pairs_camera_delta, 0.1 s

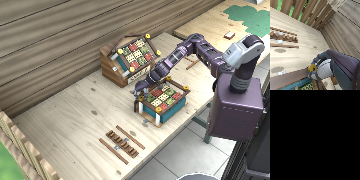R 33 39 1374, 1 74 68, -100 -2 4, 20, tips 13 23 107, 20 57 105, 2 55 104, -8 34 55, -18 33 50. Base. Camera 1076, 0 -74 -67

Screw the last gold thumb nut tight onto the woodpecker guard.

position x=-1 y=+0 z=+0 rotation rx=+0.0 ry=+8.9 rz=+8.1 grip=-15 thumb thumb_x=+3 thumb_y=+26 thumb_z=-8 index index_x=-2 index_y=-11 index_z=-3 middle middle_x=+1 middle_y=-11 middle_z=-5 ring ring_x=+0 ring_y=+0 ring_z=+0 little little_x=+0 little_y=+0 little_z=-1 | base forward=+0 left=+0 turn_left=+0.0
